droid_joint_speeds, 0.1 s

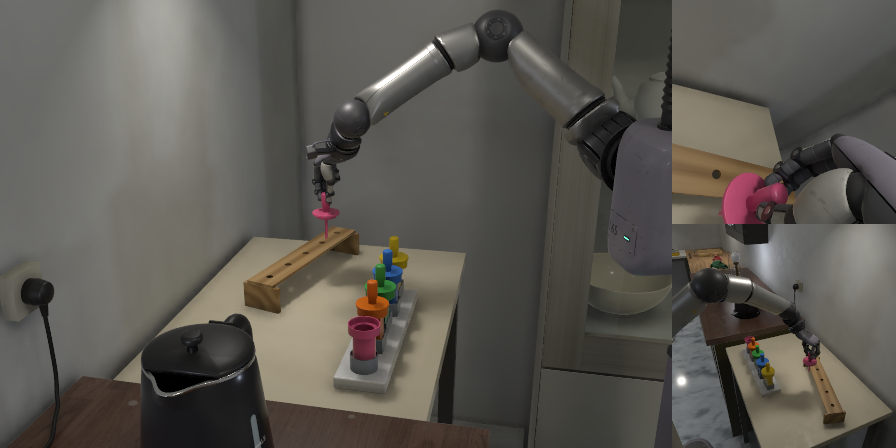R joints 142 30 0 86 105 51 -83, 541 -413 194, 0 0 -100, 33 -95 0, 10, tips 13 28 105, 21 51 105, 5 51 106, -8 35 48. Torso joints 826. Base. Camera 651 1008 658, -8 -94 -34, -100 10 -2

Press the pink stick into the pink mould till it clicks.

[0.22, -0.40, 0.17, 0.52, 0.05, -0.05, 0.30, 1.00, 0.000, 0.000, 0.000, 0.000, 0.000, 0.000, 0.000, 0.000, 0.000, 0.000, 0.000, 0.000, -0.002, 0.000, 0.000, 0.00]
